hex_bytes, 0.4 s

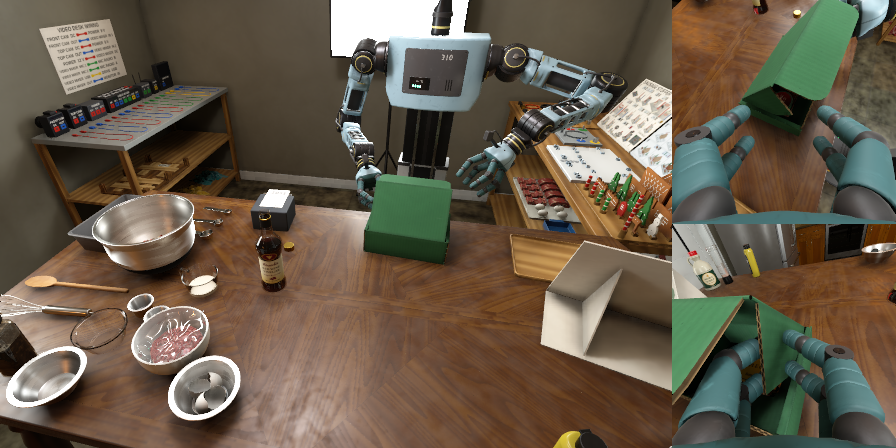R 112 570 950, 12 34 -93, -98 20 -5, 0, tips 19 -9 131, 19 6 130, -19 8 130, -19 -7 130. L 380 491 925, -70 69 -16, -16 7 99, 66, tips 19 41 131, 19 -41 131, -19 -41 131, -19 41 131. Base. Camera 1581, -1 56 83, 100 1 0

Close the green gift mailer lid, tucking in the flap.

800808803800800800FFF800800800800800800800800800800800800CC599FA839CF3B7DB568F800800800800800800800800800800800800800800800
